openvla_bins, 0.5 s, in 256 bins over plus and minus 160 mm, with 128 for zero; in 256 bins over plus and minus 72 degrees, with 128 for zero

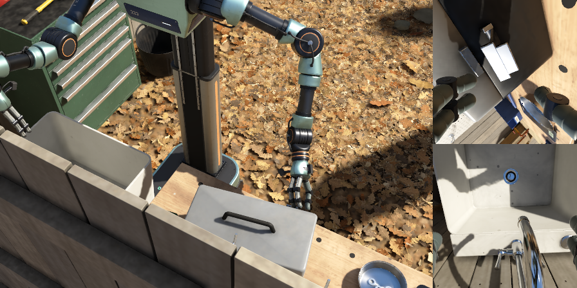R -694 -69 1606, 3 63 77, 86 37 -34, 126, tips 0 -75 146, 12 74 147, -12 74 147. L 285 203 1597, 0 98 -22, 61 18 78, 60, tips 0 39 146, 12 -37 147, -12 -38 147. Camera 2376, -3 -64 -77

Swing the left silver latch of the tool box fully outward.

128 128 128 128 128 128 255 128 128 128 128 128 128 128 128 128 133 142 165 128 128 128 121 128 128 128 128 128 128 128 128 128
